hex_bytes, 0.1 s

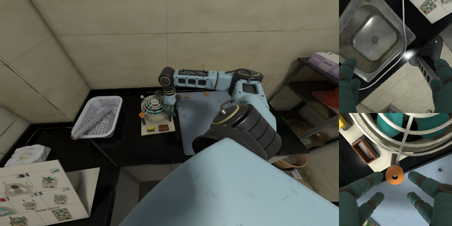R 20 518 433, 14 99 -6, 38 0 92, 36, tips 18 -26 131, 19 27 131, -19 26 131, -19 -27 131. L -396 270 -247, 0 100 0, 67 0 74, 112, tips 19 66 131, 19 -66 131, -19 -66 131, -19 66 131. Base. Head -48 51. Camera 638, 0 78 62, 100 0 0

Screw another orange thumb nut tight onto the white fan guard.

8068247F57A27FD581AC4800800800800800800800800800800800800800800800800800800000800800800800800800800800800800800800800800800800800
